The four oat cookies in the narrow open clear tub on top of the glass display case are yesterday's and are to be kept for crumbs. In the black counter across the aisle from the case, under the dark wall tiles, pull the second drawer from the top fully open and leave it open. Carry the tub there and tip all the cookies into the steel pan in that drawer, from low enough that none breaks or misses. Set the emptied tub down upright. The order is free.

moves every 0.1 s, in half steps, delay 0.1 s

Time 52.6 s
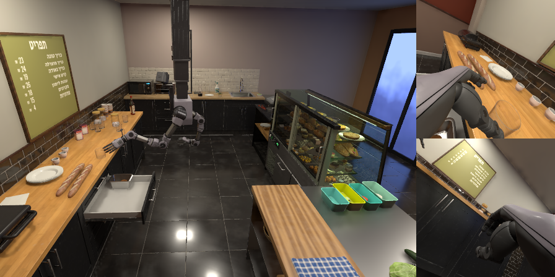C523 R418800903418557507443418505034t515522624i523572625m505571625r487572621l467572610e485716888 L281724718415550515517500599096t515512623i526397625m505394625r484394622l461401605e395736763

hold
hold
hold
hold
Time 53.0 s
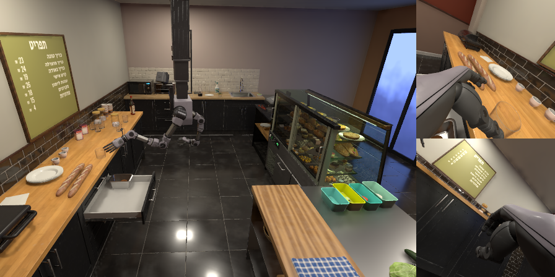C523 R418800903418557507443418505034t515522624i523572625m505571625r487572621l467572610e485716888 L282723718415550515517500599096t515512623i526397625m505394625r484394622l461401605e395736762

hold
hold
hold
hold
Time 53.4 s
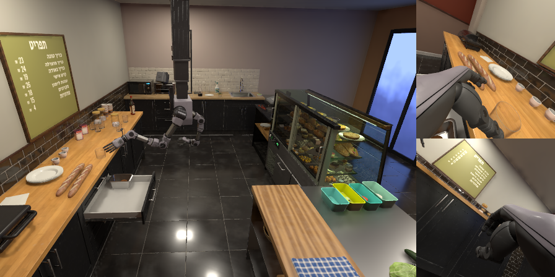C523 R418800903418557507443418505034t515522624i523572625m505571625r487572621l467572610e485716888 L282723718415550515517500599096t515512623i526397625m505394625r484394622l461401605e395736762

hold
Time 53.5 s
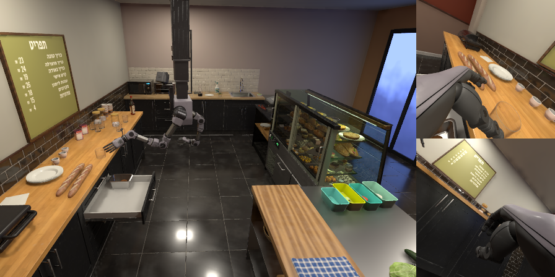C523 R418800903418557507443418505034t515522624i523572625m505571625r487572621l467572610e485716888 L282723718415550515517500599096t515512623i526397625m505394625r484394622l461401605e395736762

hold
hold
hold
hold
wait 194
done
